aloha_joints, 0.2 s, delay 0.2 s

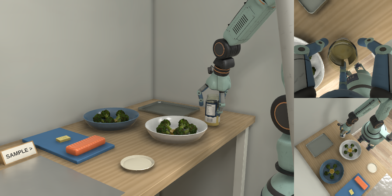R joints 23 -14 136 -2 28 139, 307 -152 934, 27 -21 -94, -91 -38 -17, 78, tips 0 -47 147, 41 24 147, -41 24 147. Torso joints 155. Base. Camera -208 927 1238, 61 -76 -23, -78 -62 -1
[0.395, -0.242, 2.376, -0.043, 0.495, 2.431, 0.55, 0.000, -0.047, 0.147, 0.041, 0.024, 0.147, -0.041, 0.024, 0.147, 0.155, 0.000, 0.000, 0.000]

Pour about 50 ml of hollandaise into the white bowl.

[0.395, -0.242, 2.375, -0.043, 0.496, 2.430, 0.35, 0.000, -0.031, 0.147, 0.028, 0.016, 0.147, -0.028, 0.016, 0.147, 0.155, 0.000, 0.000, 0.000]
